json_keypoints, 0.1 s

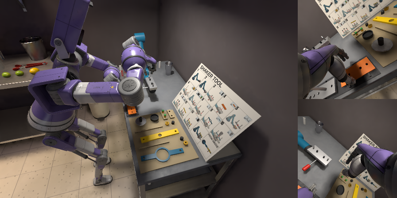R 505 -4 307, 0 0 -100, 98 17 0, 11, tips 15 29 124, 15 65 125, 6 43 74, -10 40 66. L 373 28 74, 0 0 -100, -100 1 0, 72, tips 15 -3 125, 24 -90 125, 7 -90 125, -10 -40 66. Base. Camera 303 -792 796, 19 73 -65, 97 -25 -1
{"right": {"points": [505.7, -4.1, 427.1, 490.3, -7.0, 307.2, 520.6, -1.7, 307.1], "thumb": [15.1, 28.5, 124.0], "index": [15.0, 65.5, 124.9], "middle": [5.9, 43.1, 73.8], "ring": [-9.9, 40.4, 66.3]}, "left": {"points": [372.8, 27.8, 193.7, 327.2, 28.3, 73.7, 418.9, 27.0, 73.8], "thumb": [14.7, -3.4, 124.6], "index": [23.7, -90.2, 125.4], "middle": [6.5, -89.9, 125.2], "ring": [-10.0, -40.2, 66.2]}, "base": [0.0, 0.0, 0.000]}

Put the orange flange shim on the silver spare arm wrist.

{"right": {"points": [505.8, -3.3, 427.2, 490.3, -6.4, 307.3, 520.8, -1.0, 307.2], "thumb": [15.2, 28.4, 124.1], "index": [14.8, 65.1, 124.8], "middle": [5.7, 43.3, 74.0], "ring": [-9.9, 40.4, 66.4]}, "left": {"points": [372.0, 26.3, 187.5, 325.4, 26.8, 67.8, 417.1, 25.9, 67.2], "thumb": [14.7, -3.5, 124.7], "index": [23.7, -90.8, 125.3], "middle": [6.5, -90.1, 125.3], "ring": [-10.0, -40.1, 66.4]}, "base": [-0.1, 0.0, 0.000]}
